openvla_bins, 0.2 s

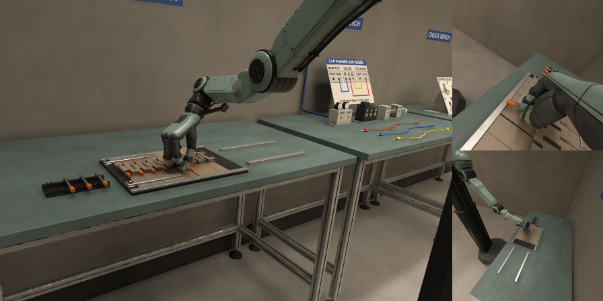R -134 46 1059, 3 99 15, -74 12 -67, 2, tips 19 45 149, 30 65 150, 8 66 150, -13 51 68. Camera 403, 7 -95 -30

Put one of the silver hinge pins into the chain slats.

127 127 130 128 128 128 0 128 128 128 128 128 128 128 128 128 128 128 128
